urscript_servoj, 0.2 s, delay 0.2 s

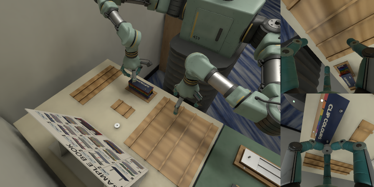R joints 108 49 -123 131 -116 80 -117, 375 -227 96, 0 0 -100, 99 -11 0, 21, tips 0 -18 132, 16 9 132, -17 10 132. L joints 81 26 -87 129 -135 116 66, 351 71 102, 0 0 -100, 100 4 0, 110, tips 0 63 147, 55 -31 147, -54 -32 147. Torso joints 353. Base. Camera 820 204 708, -49 -41 -77, -65 76 1
servoj([1.8907, 0.8474, -2.1434, 2.2801, -2.0264, 1.3979, -2.0495]) # right
rq_move(217) # right
set_thumb([0.000, -0.018, 0.132]) # right
set_index([0.016, 0.009, 0.132]) # right
set_middle([-0.017, 0.010, 0.132]) # right
servoj([1.4133, 0.4521, -1.5127, 2.2493, -2.3646, 2.0256, 1.1571]) # left
rq_move(57) # left
set_thumb([0.000, 0.063, 0.147]) # left
set_index([0.055, -0.031, 0.147]) # left
set_middle([-0.054, -0.032, 0.147]) # left
set_torso([0.353])
set_base([0.000, 0.000, 0.0000])

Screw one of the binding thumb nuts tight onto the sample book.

servoj([1.8383, 0.8372, -2.1573, 2.2651, -2.0741, 1.3679, -2.0221]) # right
rq_move(246) # right
set_thumb([0.000, -0.012, 0.129]) # right
set_index([0.007, 0.004, 0.126]) # right
set_middle([-0.007, 0.004, 0.126]) # right
rq_move(56) # left
set_thumb([0.000, 0.064, 0.147]) # left
set_index([0.055, -0.032, 0.147]) # left
set_middle([-0.055, -0.032, 0.147]) # left
